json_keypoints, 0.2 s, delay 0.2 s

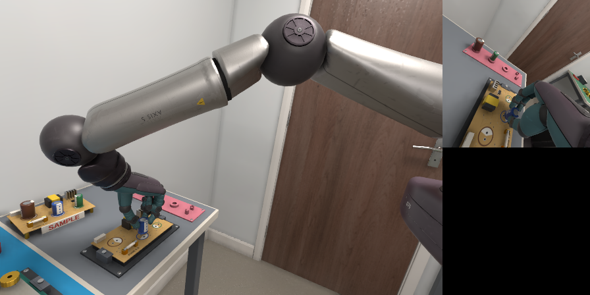R 648 39 59, -7 -6 -100, -31 -95 8, 13, tips 15 32 124, 24 59 125, 6 61 125, -10 43 56, -22 42 51. Camera 388 404 358, 26 -93 -26, -95 -30 12
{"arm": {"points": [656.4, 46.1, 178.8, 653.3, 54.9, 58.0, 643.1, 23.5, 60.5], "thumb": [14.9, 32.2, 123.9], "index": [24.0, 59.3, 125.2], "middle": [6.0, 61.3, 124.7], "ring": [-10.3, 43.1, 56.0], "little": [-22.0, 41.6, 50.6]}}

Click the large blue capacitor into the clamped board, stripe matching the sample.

{"arm": {"points": [656.5, 45.3, 169.8, 651.2, 47.7, 49.5, 645.2, 28.6, 51.1], "thumb": [17.9, 58.2, 112.9], "index": [21.9, 47.4, 120.1], "middle": [6.0, 49.3, 119.6], "ring": [-10.4, 43.3, 55.9], "little": [-21.5, 41.6, 50.5]}}
